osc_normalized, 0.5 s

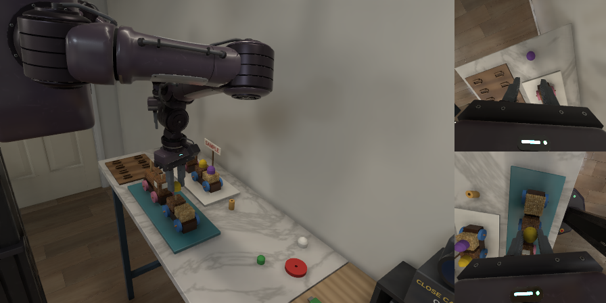R 333 -54 124, 1 0 -100, -97 -26 0, 28. L 483 381 136, 0 -1 -100, 91 -41 0, 41. Base. Camera 10 -756 604, 53 73 -43, 82 -57 4

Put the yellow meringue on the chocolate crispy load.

[-0.020, 0.024, -0.046, -0.004, -0.002, 0.017, 0.51, 0.068, 0.196, -0.434, 0.023, -0.003, -0.126, 0.25, 0.000, 0.000, 0.000]
